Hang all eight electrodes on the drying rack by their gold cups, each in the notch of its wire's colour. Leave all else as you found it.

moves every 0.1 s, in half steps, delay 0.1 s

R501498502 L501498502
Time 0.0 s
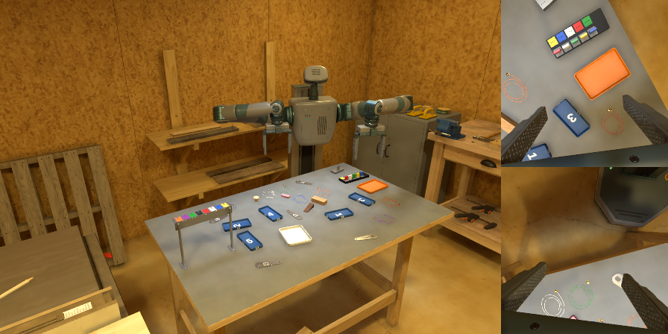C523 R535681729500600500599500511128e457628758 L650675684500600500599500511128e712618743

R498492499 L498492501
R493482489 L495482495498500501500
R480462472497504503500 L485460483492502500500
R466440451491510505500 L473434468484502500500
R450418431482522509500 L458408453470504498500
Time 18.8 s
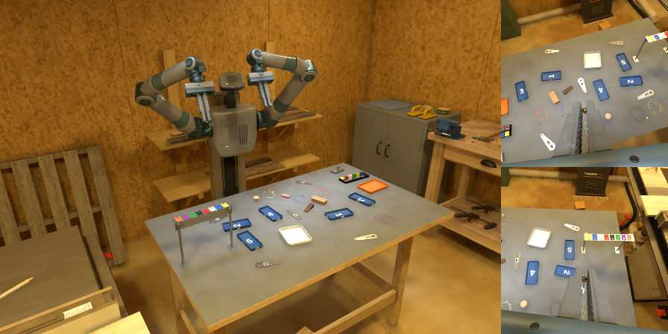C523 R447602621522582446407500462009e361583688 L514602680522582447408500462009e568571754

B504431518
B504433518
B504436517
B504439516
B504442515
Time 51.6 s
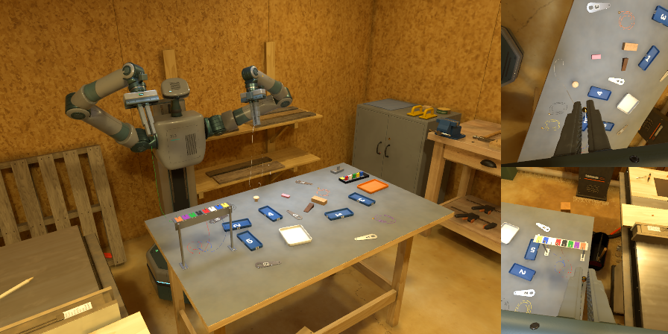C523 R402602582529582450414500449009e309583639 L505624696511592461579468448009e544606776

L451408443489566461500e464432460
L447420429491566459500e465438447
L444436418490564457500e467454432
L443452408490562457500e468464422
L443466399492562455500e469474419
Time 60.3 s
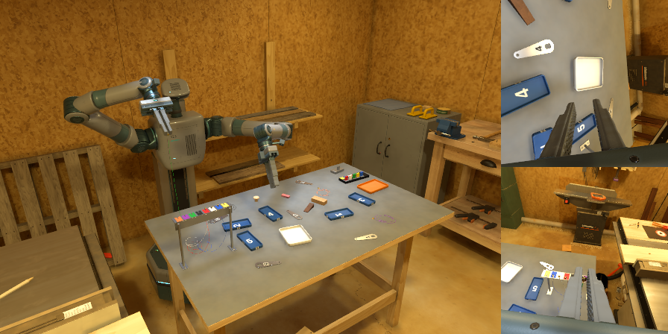C523 R420602583543552426414500450009e309588635 L528678617517580443549443434030e545648734

R547532423483500490500 L587524588511426553500
R542546428488500493500 L583524589511424549500
R535562438492500494500 L581524592513422546500
R529574448e526538468 L577522593514420544500
R522584461 L576522595515418539500
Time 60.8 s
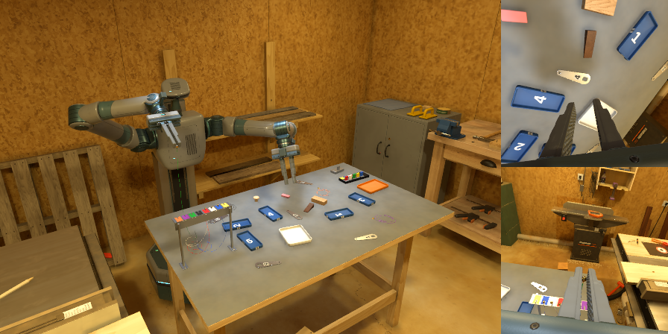C523 R430612566545542421413500450009e316595627 L548685637512590459594476475030e549651746

R517588470 L574520596516416537500e510496537
R511594478 L573520598518416535500
R508596483 L571520599517414531500
R505598488e511546474 L567520600518414528500
R502598493e510546476 L565520600519412524500
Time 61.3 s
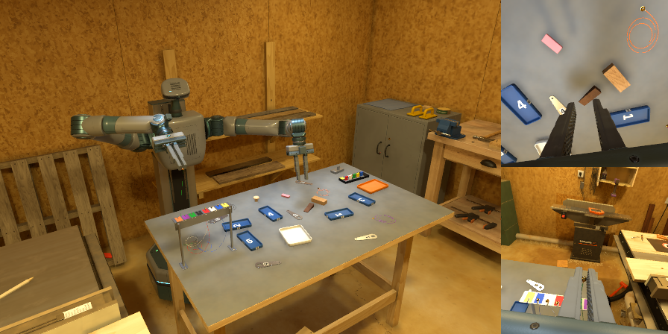C523 R434632560546541421413500450009e318605621 L564690658507597476593503537030e552651756

R501598496498500501500e508548477 L566520604520414521500
R499600498e510554475 L567520608521416517500
R499596496e510552476 L569526614520422513500
R501588496e511550478 L570534620519432509500
R501574498e510542483 L561552610514446506500
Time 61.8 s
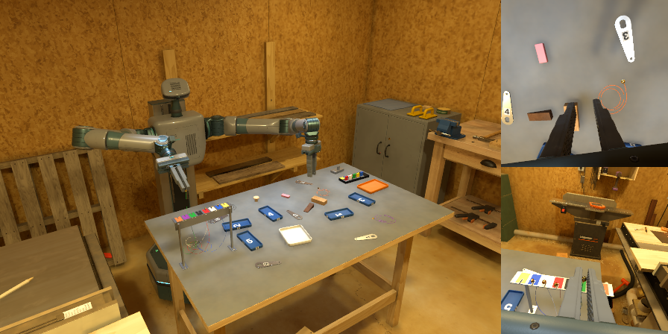C523 R434654559545541421413500450009e319616616 L580695681502600493551505586030e553652765

R500560500e511536487 L547572587509462504500
R500544500e508526490 L527578553506478500500
R498530499 L512564528
R498516499 L502538508
L499516502
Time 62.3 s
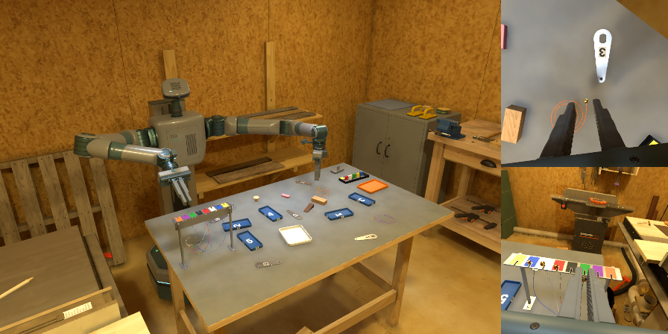C523 R435666558546541421413500450009e321621614 L588710696500600500530500595030e553656773

L498504501500500500500
hold
hold
hold
hold
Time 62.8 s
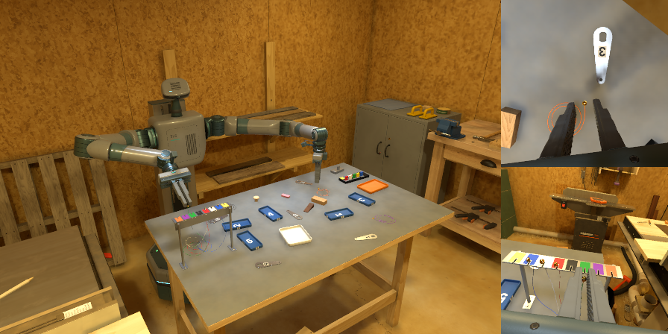C523 R435667558546541421413500450009e321621614 L588712696500600500530500595030e553657773

L496496501
R496498499 L494496500
hold
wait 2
R503502489
R509506479
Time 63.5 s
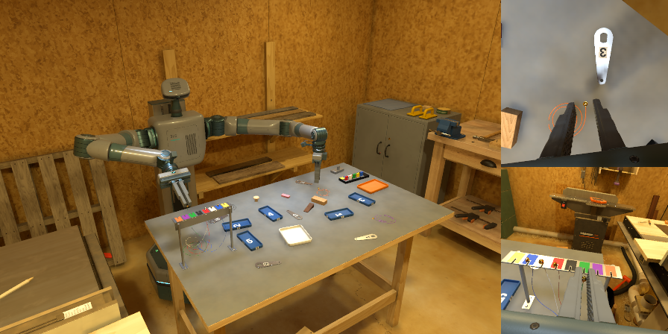C523 R435667557546541421413500450009e321622614 L588711696500600500530500595030e553657773

R513508472
R513508472
R511506474
R510502476e520500497
R511498478
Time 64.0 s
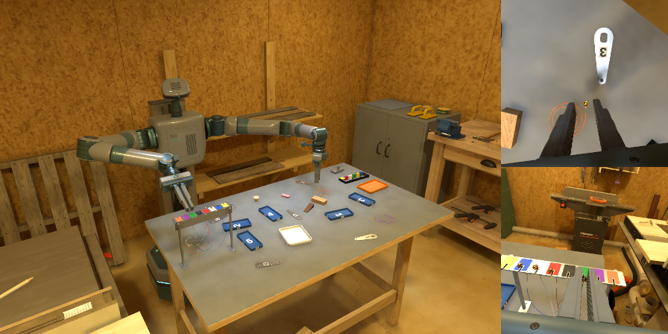C523 R438669551545541421413500450009e324623613 L588711696500600500530500595030e553657773

R510498483
R506500486
R503502489
R500502494
hold
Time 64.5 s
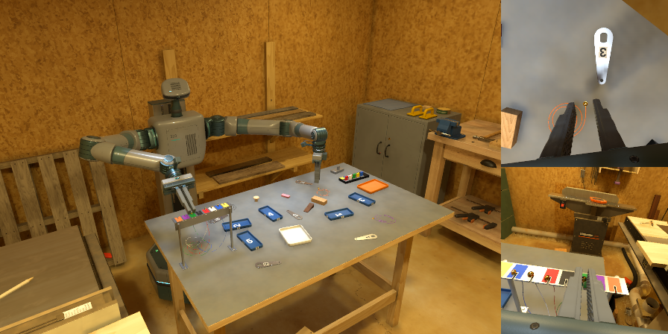C523 R440669548545541421413500450009e327624612 L588711696500600500530500595030e553657773

hold
hold
R496500501500500500506
hold
hold
hold
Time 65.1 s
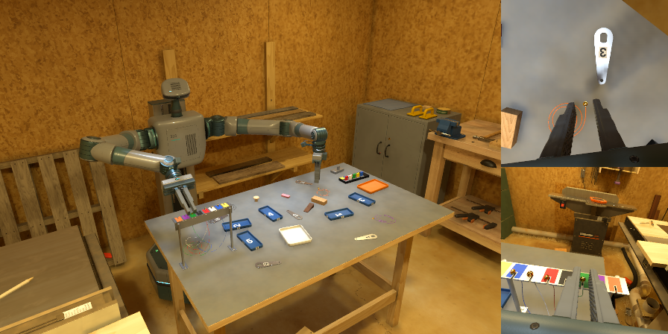C523 R440669548545541421413499450015e327624612 L588711696500600500530500595030e553657773

R494496508
R487494520
R476480542
R462462566501498504500e465468516
R457454593499490519500e463444525
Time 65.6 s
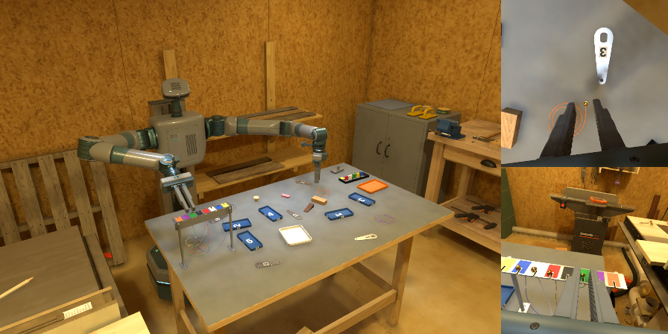C523 R437667554546541421414499450015e322622613 L588712696500600500530500595030e553657773

R459464615498480544500e476420532
R471488622495468566515e499410534
R486516616495458580500e526408532
R498536606496450584500e541414530
R502546599498444584500e552422529
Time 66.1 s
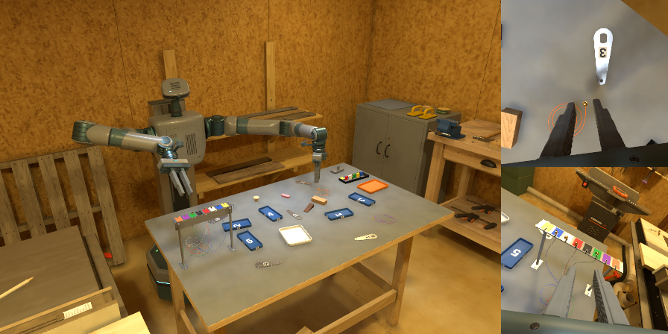C523 R432665578541558430438461432030e322604621 L588711696500600500530500595030e553657773

R502546599501440581500
R502546597503436578500
R500546598506432573500
R500548598507428569500
R497548596508426566500e555474512
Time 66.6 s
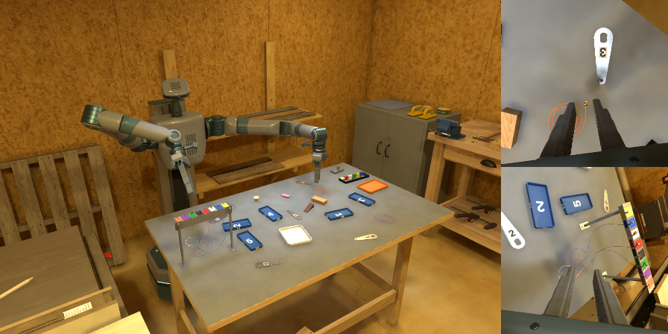C523 R433676600530580449507444417030e333591626 L588711696500600500530500595030e553657773

R498548598511422561500e557482509
R498546598514420556500e554494502
R498546598516416552500e550508494
R497544596517414547500
R496546597520412544500
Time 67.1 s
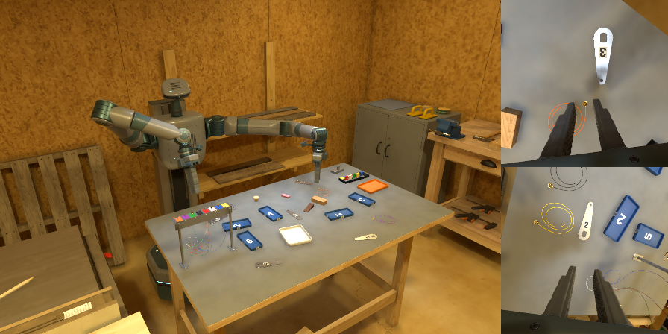C523 R433687621517594472573469440030e344589627 L588711696500600500530500595030e553657773

R495550595523412539500
R495556595526410534500
R494570585526418526500e554562469
R494586570524432520500e554568469
R497588549518454512500
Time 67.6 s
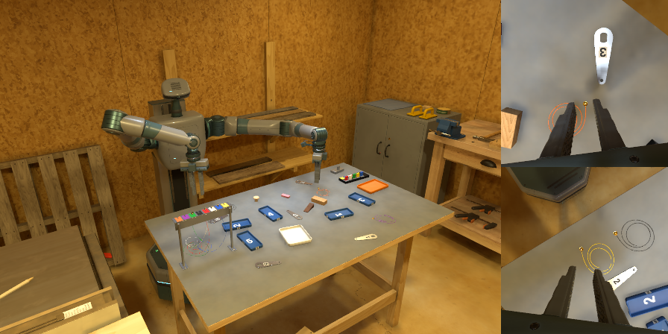C523 R432701641503600496600497495030e355600621 L588711696500600500530500595030e553657773

R497572526510474506500
R496544509
R497520503
L496496501
hold
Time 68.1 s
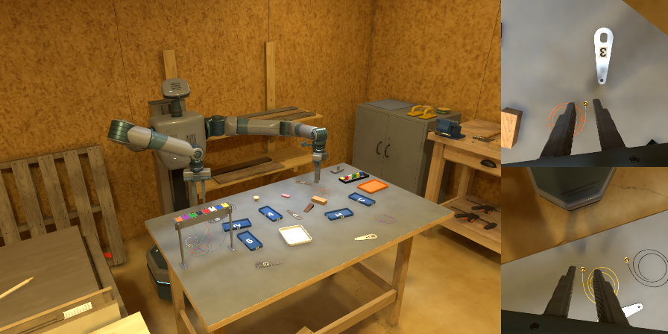C523 R432711644500600500600500506030e359608618 L588711696500600500530500595030e553657773

R498500501500500500500
hold
R496508499500498500496
R496522499500494500500
R495536497500490500496
R495544497500488500500
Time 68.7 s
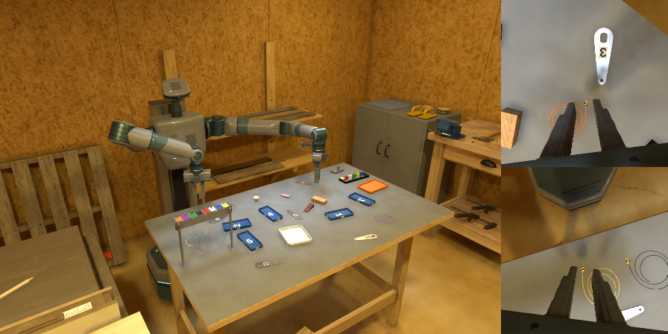C523 R432715644500600500600500509022e360610617 L588711696500600500530500595030e553657773

R495542497500492500496
R496534501e513520494
R498526501499498498497
R499520502
R496514501
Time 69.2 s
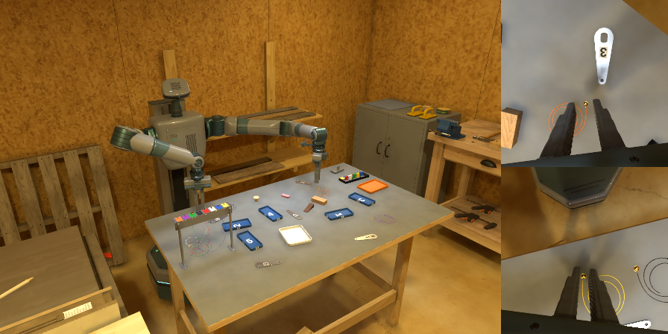C523 R432722643500600500599500513015e362614616 L588711696500600500530500595030e553657773

R496508501
R496508501500500500496
hold
R500508500500500500497
hold
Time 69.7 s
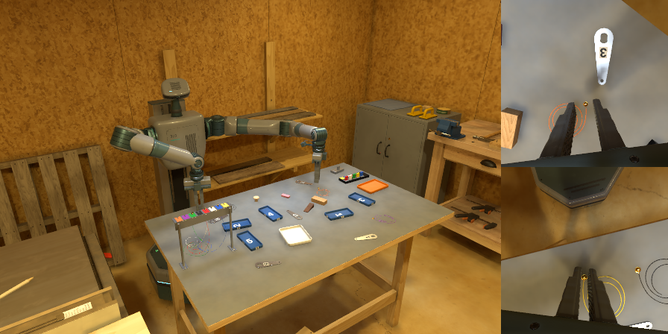C523 R431722643500600500599500514009e362615616 L587711696500600500530500595030e553657773

R498508501500500500497
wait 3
R498494501
R498476501500502500500
R500440500498504499500
R498404501497512497500e477440521
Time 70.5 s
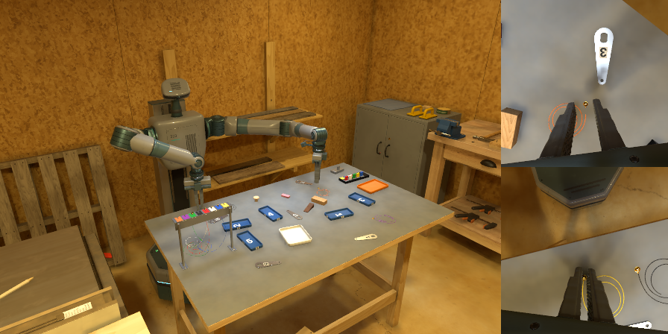C523 R432720643500600500599500513009e361612616 L588712696500600500530500595030e553657773

R500378500492530494500e471418531
R500370500487548491500e470406541
R503378497484562486500e472408547
R505390495483570482500e475412551
R504402493483574478500e475418553
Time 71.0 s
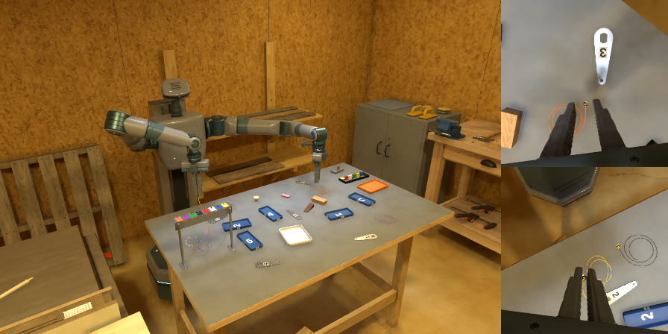C523 R432695643506599491598493483009e353592625 L588711696500600500530500595030e553657773

R506406490485574475500e478422554
R506408490486572471500
R507408488485572469500
R505408486487570466500
R505406486488570464500e473438559
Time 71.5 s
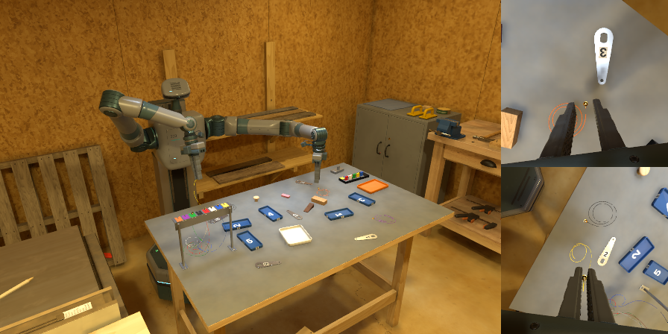C523 R434674640516595473570470435009e347576638 L588711696500600500530500595030e553657773

R505406486491568461500e471442560
R505406486493566458500e471446562
R505406486494566456500e469456554
R504406484494564454500e470474533
R502404485495562452500e470480527
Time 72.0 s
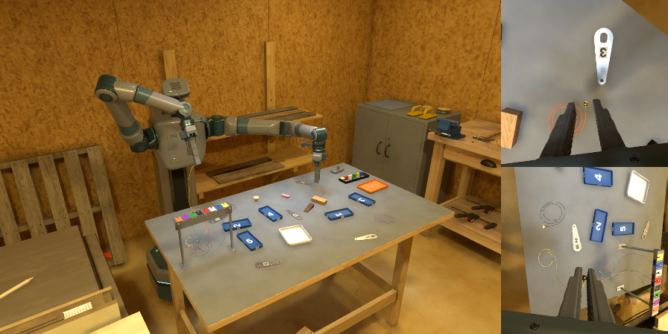C523 R436653637526586456517451414009e339565650 L588711696500600500530500595030e553657773

R502406485496560449500e471490516
R502406485500558446500e472492512
R502406483499558444500e476494511
R504406478501556442500e479502500
R506408476502552439500e484502502
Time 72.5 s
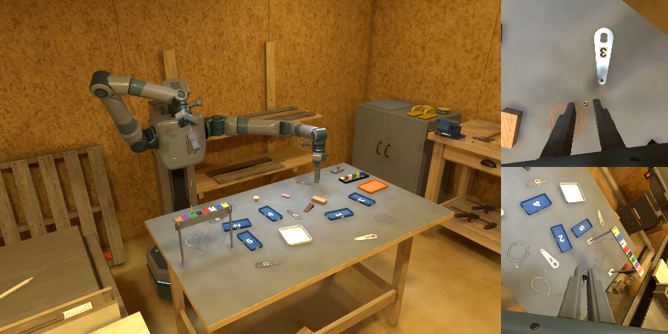C523 R437632633534573441459456420009e333563654 L588711696500600500530500595030e553657773

R508410469503550437500e485502500
R512408459501546437500e490510488
R520406445499540436500e499516480
R529406424494534440500
R541418400489524451500
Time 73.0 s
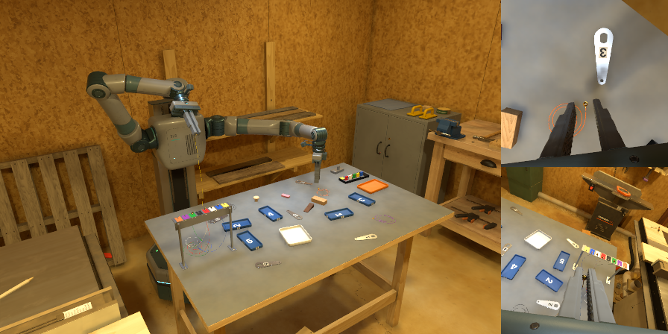C523 R441612624542556429419487442009e330565651 L588711696500600500530500595030e553657773

R550436380485512467500e530524465
R558464366486504481500e541532453
R561492361e550540449
R561532367495500497500e558550440
R558566378e562558439
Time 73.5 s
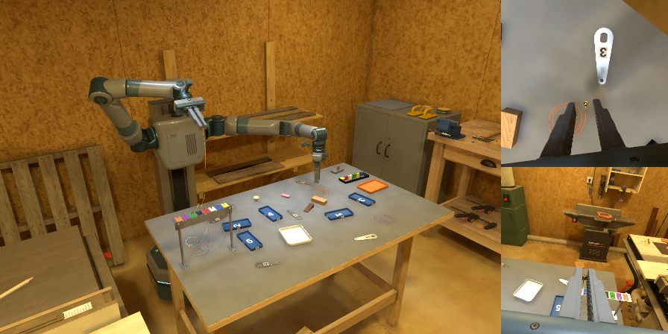C523 R453602597546542422413501450009e338572642 L588711696500600500530500595030e553657773

R550602401e557564436
R537628425e549568439
R526646451e544572440
R515656471e538576444
R508658483e535578447
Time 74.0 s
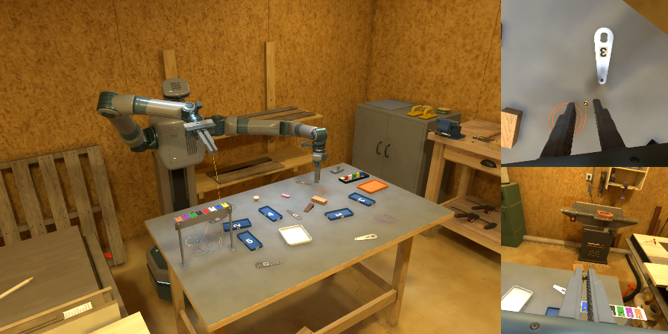C523 R463627578545541421413500450009e349586629 L588711696500600500530500595030e553657773

R503658489e536582449
R502644493e533580454
R501626496e531574460
R499592498e526558472
R498560499e517540481
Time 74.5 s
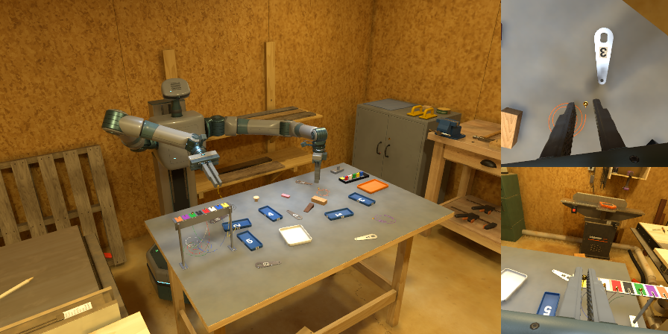C523 R464660576546541421414500450009e355602620 L588711696500600500530500595030e553657773

R498530501e512522490
hold
hold
hold
hold
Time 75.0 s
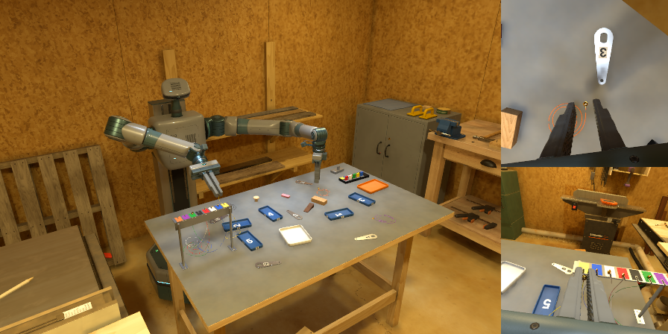C523 R465666575546541421414500450009e356604619 L588711696500600500530500595030e553657773

hold
R505504488
R512510476
R516514469
R515512471
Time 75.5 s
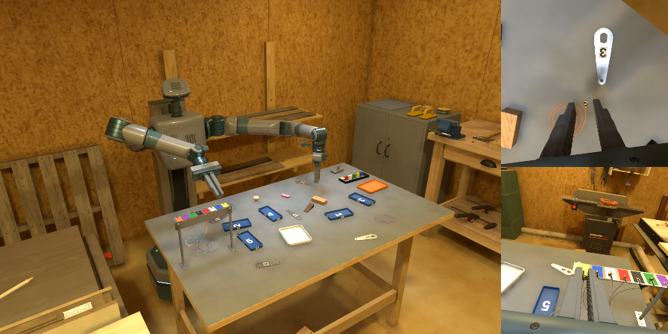C523 R467667572546541421413500450009e357606618 L588711696500600500530500595030e553657773

R512506476e518514497
R511502478e514508498
R509500481e514508498
R507500481e514510498
R506502484e512510499
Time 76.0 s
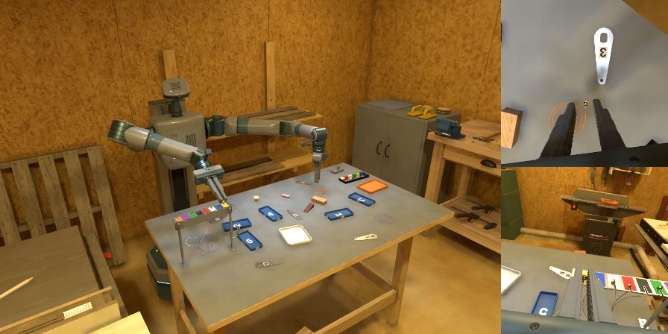C523 R470669567546541421414500450009e360608618 L588711696500600500530500595030e553657773

R503502489
R500502494
hold
hold
hold
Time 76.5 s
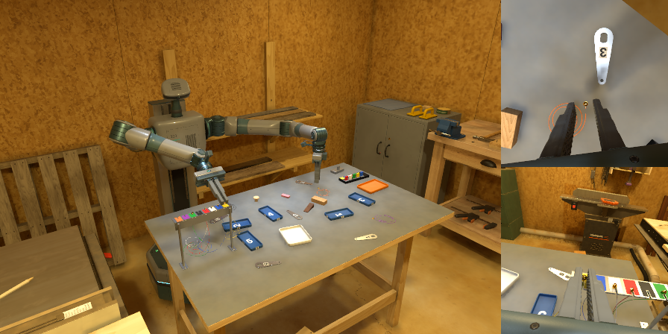C523 R471669565546541421414500450009e361609618 L588711696500600500530500595030e553657773

hold
hold
R496498501499500498506
hold
hold
hold
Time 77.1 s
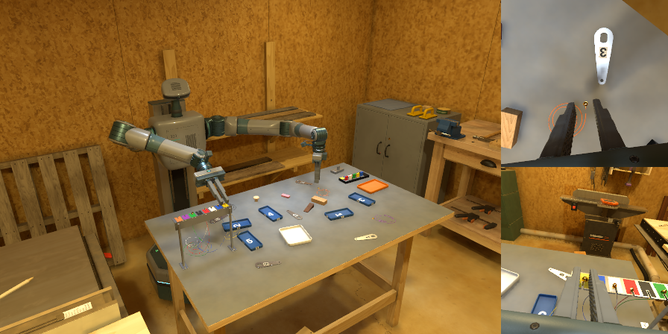C523 R470669565546541421414500450015e360609618 L588711696500600500530500595030e553657773

R495498505
R490496515
R480486533501500502500
R466468557500498506500e481462514
R456454583498494515500e476438525
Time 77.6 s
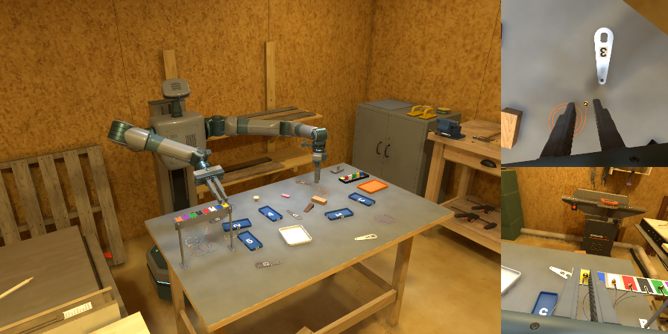C523 R468668570546541421414499449015e358607618 L588712696500600500530500595030e553657773

R454460604494482539500e485412544
R461478613492468562515e499400558
R472504603491458579500e517410560
R482522592490452586500e522442542
R490538584492446585500
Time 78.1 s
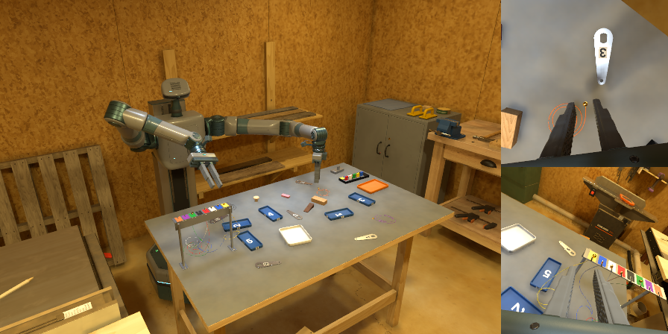C523 R461664592542556428437461433030e357588629 L588711696500600500530500595030e553657773

R491544579496442582500
R491544579497438578500
R489542582498434575500
R489542582499430573500
R489542580502426568500
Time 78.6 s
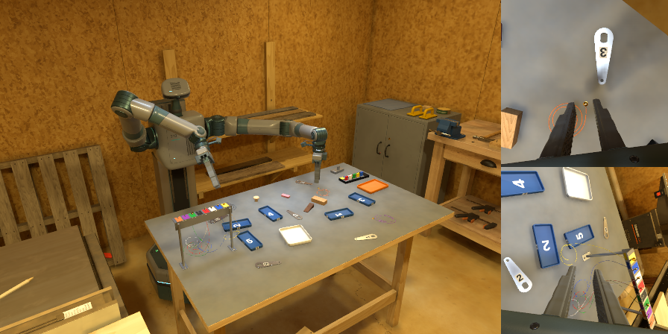C523 R459674610533576444506439421030e363581636 L588711696500600500530500595030e553657773

R489544580504424565500e530498510
R486542578504422561500e528508503
R486542578508418558500e527518493
R486540578511416553500e524530481
R484540579514414550500e522538475
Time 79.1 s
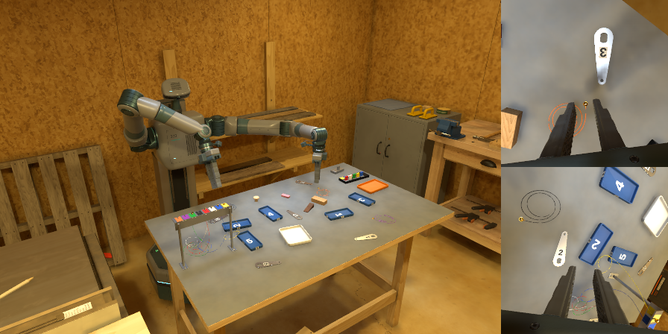C523 R457684627521591464573461445030e369582636 L588711696500600500530500595030e553657773

R484542579515412546500e525546470
R484542577516410541500e524552468
R484542577518408536500e525560464
R483550575521408532500e527570462
R484560569522410527500e531578460
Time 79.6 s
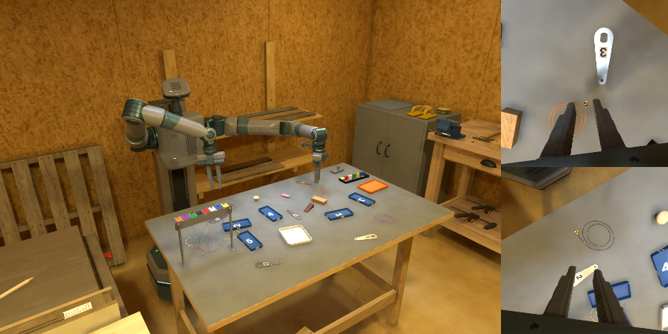C523 R454693644508599486600492505030e373593630 L588711696500600500530500595030e553657773

R487578558522422521500e535584463
R491586542518440514500
R493574527511464509500
R495552512505484503500
R495526505
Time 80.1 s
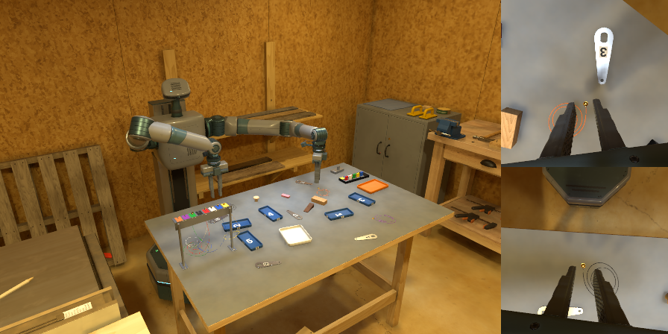C523 R452710653500600500590500545030e380608624 L588712696500600500530500595030e553657773

hold
R496500501500500500500
hold
hold
R498514501500496500496 L500514500500502500496
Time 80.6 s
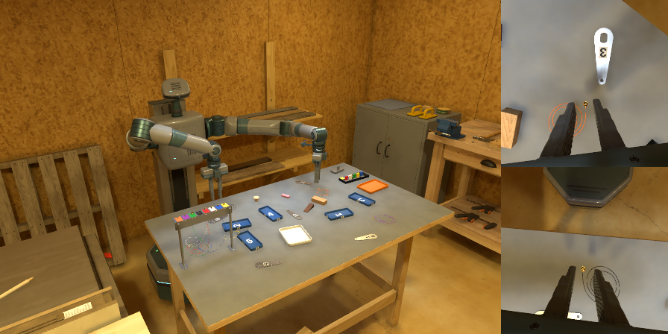C523 R452711653500600500589500545030e380609624 L588711696500600500530500595030e553657773

R496532499500490500500 L502530499500504500500
R496544499500488500496 L504542501500506500496
R496544499500490500500 L504542501500504500496
R496538501500494500496 L502536501499504498496
R496530501 L498528501499502498496
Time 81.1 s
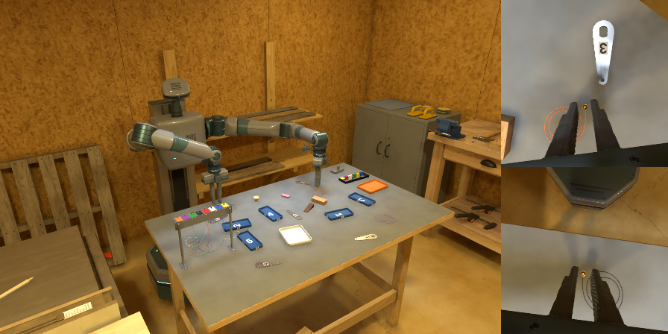C523 R452720653499600500586500551017e382614622 L589720696499600500533500594020e553660773

R496522501499498498497 L496522501499500498496
R498518501e508510500 L496516501500500500497
L498508501
hold
hold
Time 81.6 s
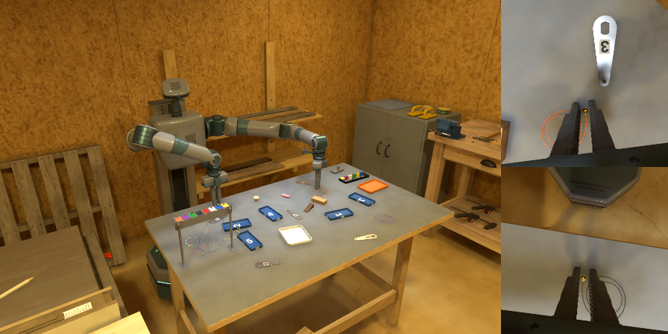C523 R452722653501600500586500552014e383615622 L589722696500600500533500594015e553661773

R498508501501500502496 L498508501500500500496
hold
R498508499501500502497 L498508501500500500497
hold
L498508501502500499497
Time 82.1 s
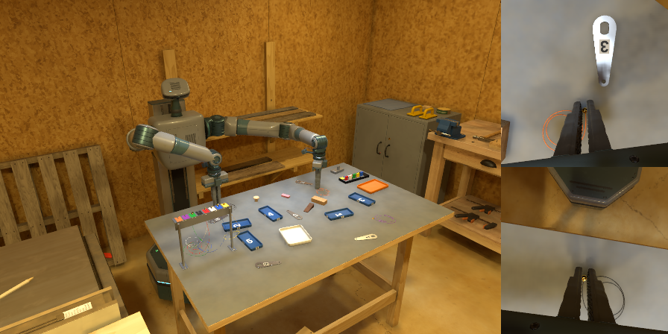C523 R452722653500600500586500552009e383616622 L589722696500600499533501594009e553661773

hold
R498508499500500500497
hold
hold
R498494499 L498494501
R498476499498502501500 L498474501
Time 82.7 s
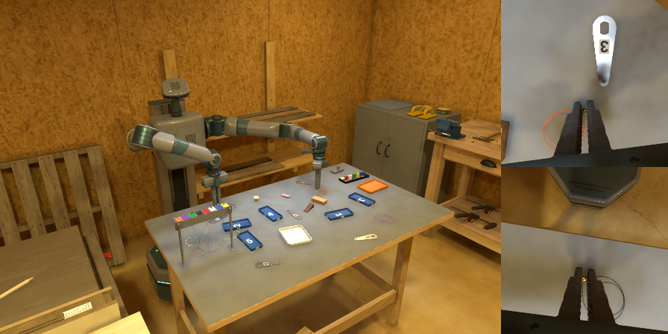C523 R452722653501600500586499552009e383616622 L589722696500600500533500594009e553661773

R498438499498506501500 L498436501500502500500e502472493
R496402501498512499500 L494396502498506501500
R497374503492530494500e472416526 L492362502498518499500
R496368501489550491500e471402539 L490348503497532497500
R499378498486566487500e474398549 L490344501495548495500
